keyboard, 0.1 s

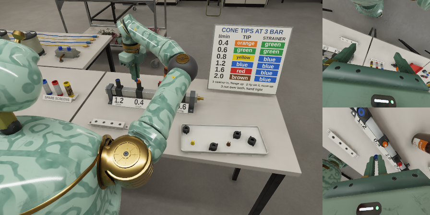R -129 496 768, 0 100 -2, 61 2 79, 10. L -482 302 513, -1 100 1, -100 -1 5, 110. Base. Camera 674, -2 66 75, 100 4 0

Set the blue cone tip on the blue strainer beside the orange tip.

R> a20 r1 w11 q1 x2
